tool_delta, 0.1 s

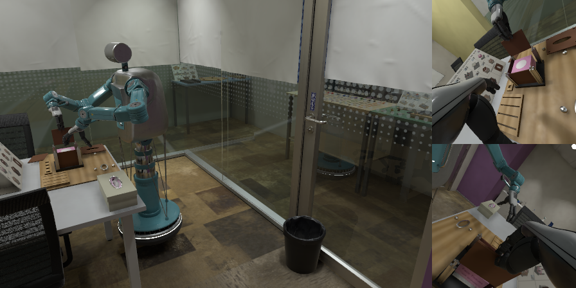R -958 533 1823, 14 98 -15, 46 -20 -86, 0, tips 15 38 124, 23 51 126, 4 53 126. L -759 566 1585, 0 100 0, 96 0 -28, 96, tips 15 29 113, 22 -122 114, 4 -123 115. Base. Camera 1517, -1 34 94, 100 2 0

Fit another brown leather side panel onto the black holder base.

R500498508t504519493i497488495m501493496 Lt500500500i500499500m500500500
